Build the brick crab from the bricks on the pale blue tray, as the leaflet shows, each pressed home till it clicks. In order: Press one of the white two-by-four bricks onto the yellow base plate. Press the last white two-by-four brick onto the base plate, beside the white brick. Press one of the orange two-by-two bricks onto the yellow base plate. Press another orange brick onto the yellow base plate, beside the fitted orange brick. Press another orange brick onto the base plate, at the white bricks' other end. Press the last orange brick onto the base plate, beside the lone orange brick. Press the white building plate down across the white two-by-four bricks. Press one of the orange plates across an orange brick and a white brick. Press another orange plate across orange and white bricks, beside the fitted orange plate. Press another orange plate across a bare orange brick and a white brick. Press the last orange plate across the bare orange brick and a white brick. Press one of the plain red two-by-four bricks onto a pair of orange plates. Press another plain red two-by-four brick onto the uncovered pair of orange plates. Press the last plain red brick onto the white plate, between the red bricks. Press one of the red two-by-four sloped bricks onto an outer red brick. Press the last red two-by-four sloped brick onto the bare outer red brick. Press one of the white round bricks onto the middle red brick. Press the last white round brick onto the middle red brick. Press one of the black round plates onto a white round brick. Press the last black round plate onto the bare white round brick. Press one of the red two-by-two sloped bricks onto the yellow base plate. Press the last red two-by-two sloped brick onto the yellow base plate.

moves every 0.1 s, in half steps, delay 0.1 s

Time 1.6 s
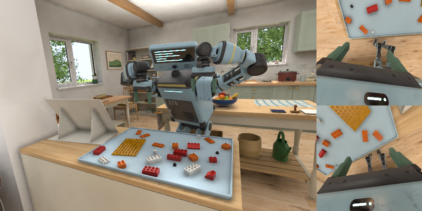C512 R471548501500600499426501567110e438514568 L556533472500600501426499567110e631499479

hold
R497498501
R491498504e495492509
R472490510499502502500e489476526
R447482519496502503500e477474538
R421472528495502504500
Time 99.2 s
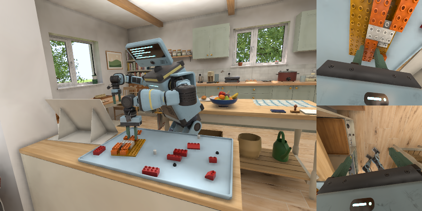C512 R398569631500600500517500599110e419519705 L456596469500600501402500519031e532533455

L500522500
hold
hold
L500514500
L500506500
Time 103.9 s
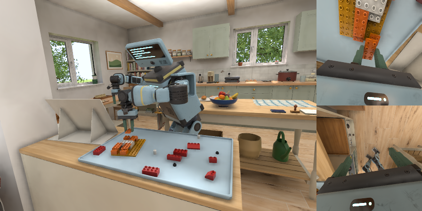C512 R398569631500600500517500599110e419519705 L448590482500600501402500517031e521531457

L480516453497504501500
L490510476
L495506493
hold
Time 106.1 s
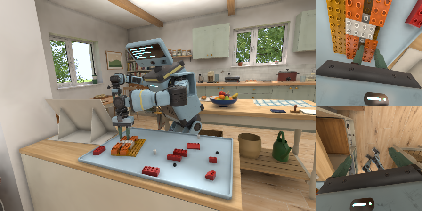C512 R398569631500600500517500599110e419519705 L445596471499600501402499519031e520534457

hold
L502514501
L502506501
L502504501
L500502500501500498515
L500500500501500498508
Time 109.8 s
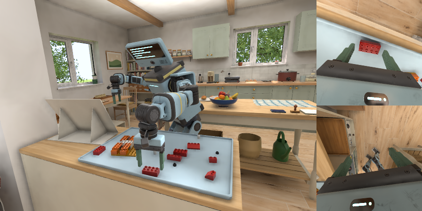C512 R398569631500600500517500599110e419519705 L486596396500600500405500532082e535533455

L498522504
L498526504
L497522501500500500492
L498514499
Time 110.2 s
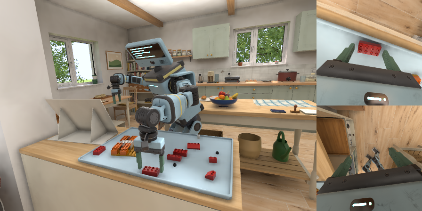C512 R398569631500600500517500599110e419519705 L486599396500600500405500532082e535534455

L500506500500500500460
L500502500500500500460
L500500500500500500460
L500500500500500500490
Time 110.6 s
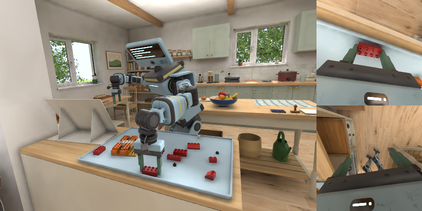C512 R398569631500600500517500599110e419519705 L486601396500600500405500532063e534535455

L500498500500500500490
L499488502500500500490
L496472507
L483450527500498500500
L467438553500496500500
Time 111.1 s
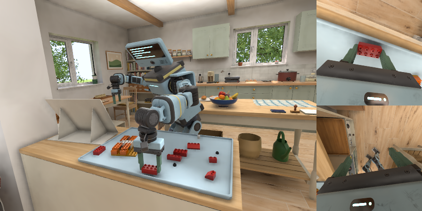C512 R398569631500600500517500599110e419519705 L485598397500600500405500532063e535534455

L448452581500494500500
L435474601500494500500
L427490611501494498500
L423498613503492499500e479494500
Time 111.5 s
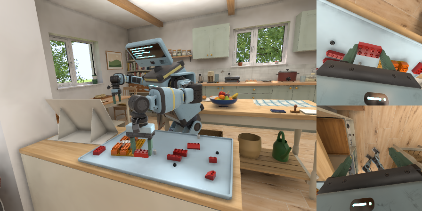C512 R398569631500600500517500599110e419519705 L474588413500600499404500528063e539531455

L423500615502492501500
L426500612502492501500
L432504602502494501500
L442508587500494500500
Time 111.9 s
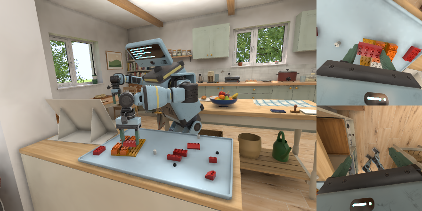C512 R398569631500600500517500599110e419519705 L458588438500600500403500522063e533530455

L462510559
L479510530502498501500
L493504510
hold
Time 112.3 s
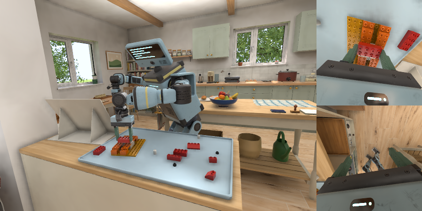C512 R398569631500600500517500599110e419519705 L449590451500600500402500519063e526531456

L500500500
hold
hold
L500504496
L499510493
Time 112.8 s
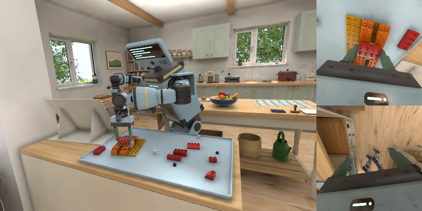C512 R398569631500600500517500599110e419519705 L449590451499600500402499519063e525532456

L501512494
L500512496
L501508498
hold
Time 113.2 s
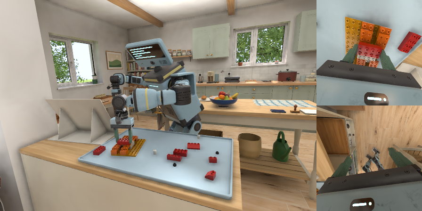C512 R398569631500600500517500599110e419519705 L449592450500600500402500519063e525532456

hold
L497502501
L497506501
L500512500500500500500
L500522500
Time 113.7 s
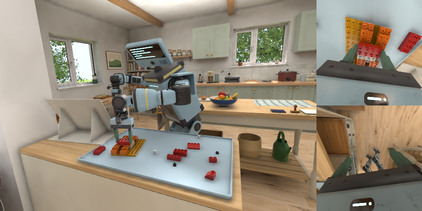C512 R398569631500600500517500599110e419519705 L449592450500600500402500519063e525532456

L500530500
L500528500
hold
hold
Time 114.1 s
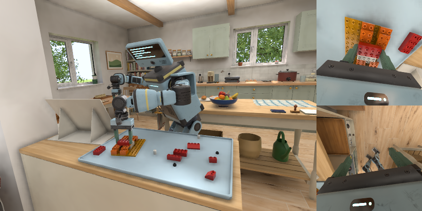C512 R398569631500600500517500599110e419519705 L449593450499600500402499519063e525533456

L500516500
L500508500
L500504500
L500502500501500498514
L500502500501500498508
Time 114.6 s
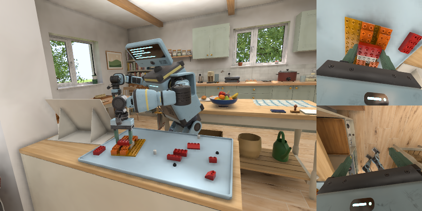C512 R398569631500600500517500599110e419519705 L449593450500600500402500519063e525533456

hold
hold
L500498500
L500490500
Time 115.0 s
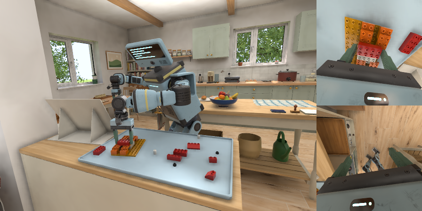C512 R398569631500600500517500599110e419519705 L449594450500600500402500519071e525533456

L497478501500496500500
L489466499500486500500e490482502
L479460498500472500511
L459472496500448500500
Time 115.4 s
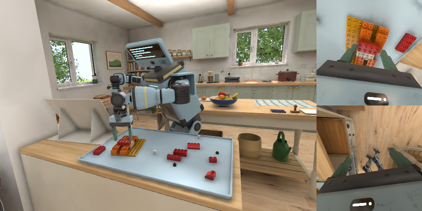C512 R398569631500600500517500599110e419519705 L446587450500600500400500508079e523530456

L441490496500426500500
L430498494500412500500
L426502494499406502500
L424510493497404501500
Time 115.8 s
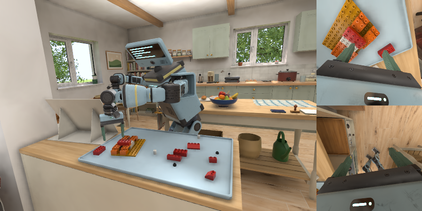C512 R398569631500600500517500599110e419519705 L434586449500600501410501456082e512530459

L426522494498406499500
L434538496500416500500
L446546496499430502500
L466538495499454502500
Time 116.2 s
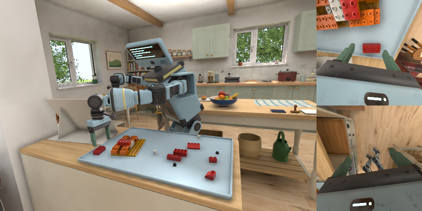C512 R398569631500600500517500599110e419519705 L419591448501600500457501410082e494532467

L483522498499478502500
L494510499
L498504499498498499500
hold
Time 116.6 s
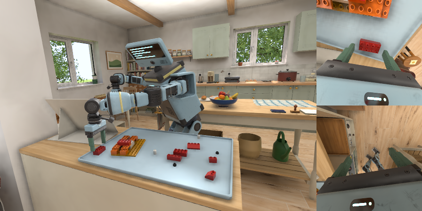C512 R398569631500600500517500599110e419519705 L416596447500600500472500404082e489535471

hold
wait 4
L501500498
hold
hold
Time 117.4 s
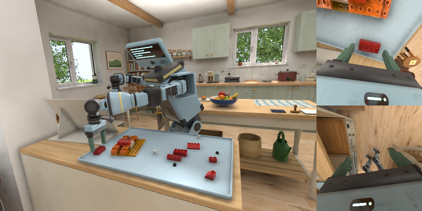C512 R398569631500600500517500599110e419519705 L416596447501600499472500404082e488535471

hold
L500510500
L502520501502500501500
L502524501
L500522500500500500492
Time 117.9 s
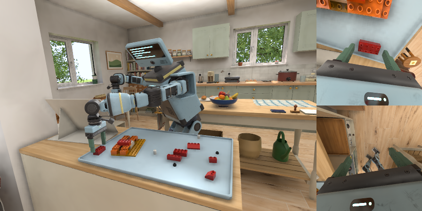C512 R398569631500600500517500599110e419519705 L416598447500600500472500404082e488536471

L500514500
L500508500499500502460
L500502500499500502460
L501502498500500500460
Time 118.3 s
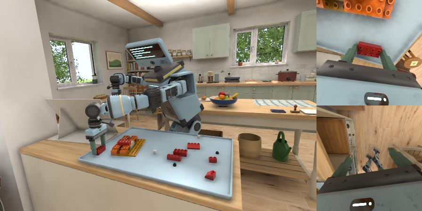C512 R398569631500600500517500599110e419519705 L416601447500600500472500404063e489538471

L500502500501500498490
L500500500500500500490
L500492500500502500490
L504478500500504500500
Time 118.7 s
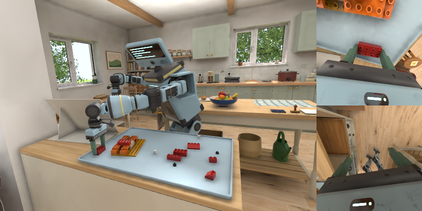C512 R398569631500600500517500599110e419519705 L416601447500600500472500404063e489538471

L516454508500518500500e529470479
L532438517500534500500
L551434527500558500500
L567440536500578500500
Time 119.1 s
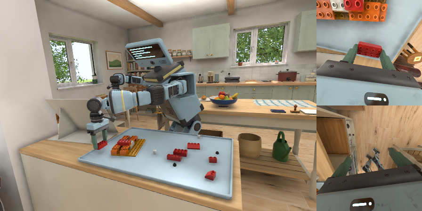C512 R398569631500600500517500599110e419519705 L419592449500600499459499409063e494532467

L576462541501588498500
L579484542501592498500
L580500545501594498500
L578510544501592498500
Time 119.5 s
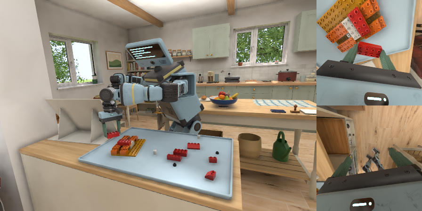C512 R398569631500600500517500599110e419519705 L435584457499600499413499450063e512529459

L568524539501582498500
L555532532501568498500
L536528522501544498500
L518516509501522498500e517498498
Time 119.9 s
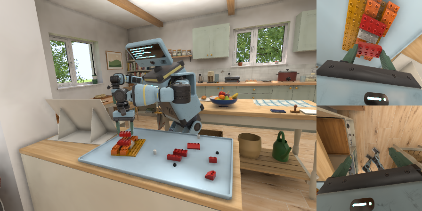C512 R398569631500600500517500599110e419519705 L449588466499600500400499509063e526531456

L505508503
hold
hold
hold
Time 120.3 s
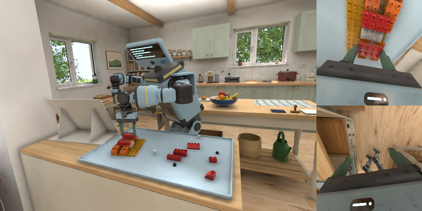C512 R398569631500600500517500599110e419519705 L452590467500600500402500519063e528531456

L500502496
L501506494502502501500
L500510496
L500510496
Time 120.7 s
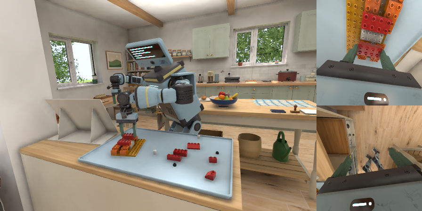C512 R398569631500600500517500599110e419519705 L452591467500600501402499520063e528531456

L501506498
hold
L500502500
L496504500
L497506501
